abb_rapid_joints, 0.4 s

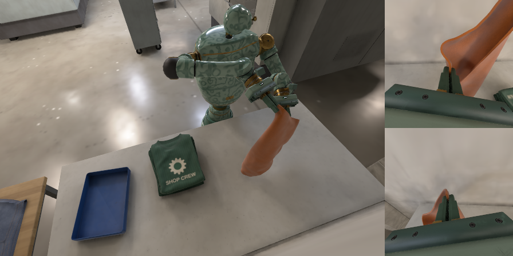R joints 129 30 -104 105 -149 65 63, 609 -60 1334, 92 25 -31, 26 -96 0, 3. L joints 54 16 -39 116 41 -99 62, 585 65 1180, 89 -25 -37, -29 -95 -6, 3. Torso joints 369. Base. Camera 971 -475 1853, -60 13 -79, 31 95 -7
T_ROB_R: MoveAbsJ [129.5,30.2,-104.2,104.5,-148.6,65.0,63.4], vmax, fine, tool0;
T_ROB_R: g_MoveTo 2.9;
T_ROB_L: MoveAbsJ [54.2,15.7,-38.9,116.4,41.2,-99.2,61.7], vmax, fine, tool0;
T_ROB_L: g_MoveTo 3.2;
Set_torso [368.9];
Set_base [0.0,0.0,0.0];

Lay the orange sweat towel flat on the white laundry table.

T_ROB_R: MoveAbsJ [125.8,39.8,-102.0,105.9,-139.4,45.5,55.0], vmax, fine, tool0;
T_ROB_R: g_MoveTo 3.4;
T_ROB_L: MoveAbsJ [62.3,20.6,-34.0,111.9,65.6,-100.9,49.1], vmax, fine, tool0;
T_ROB_L: g_MoveTo 4.5;
